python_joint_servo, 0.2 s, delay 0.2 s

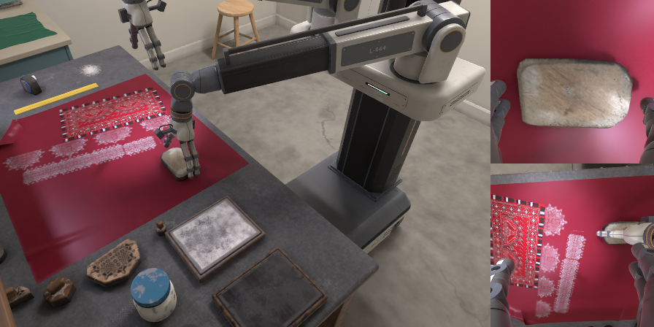R joints 14 106 237 0 -106 -104, 665 -322 295, 0 0 -100, 0 100 0, 126, tips 0 -75 146, 12 74 147, -12 74 147. L joints -28 82 268 -5 -73 118, 701 -147 30, 19 0 -98, -1 -100 0, 126, tips 0 84 140, 12 -79 143, -12 -78 144. Torso joints 612. Camera 1024 593 778, -44 -56 -70, -78 62 -1
right.servo_j([0.241, 1.847, 0.237, -0.001, -1.847, -1.812])
right.gripper.move(0.126)
right.move_thumb(0.000, -0.075, 0.146)
right.move_index(0.012, 0.074, 0.147)
right.move_middle(-0.012, 0.074, 0.147)
left.servo_j([-0.482, 1.438, 0.268, -0.092, -1.271, 2.066])
left.gripper.move(0.126)
left.move_thumb(0.000, 0.084, 0.140)
left.move_index(0.012, -0.079, 0.143)
left.move_middle(-0.012, -0.078, 0.144)
torso.move(0.612)

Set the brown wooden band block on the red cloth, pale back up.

left.servo_j([-0.472, 1.528, 0.244, -0.088, -1.359, 2.048])
left.move_thumb(0.000, 0.084, 0.139)
left.move_index(0.012, -0.083, 0.141)
left.move_middle(-0.012, -0.084, 0.141)
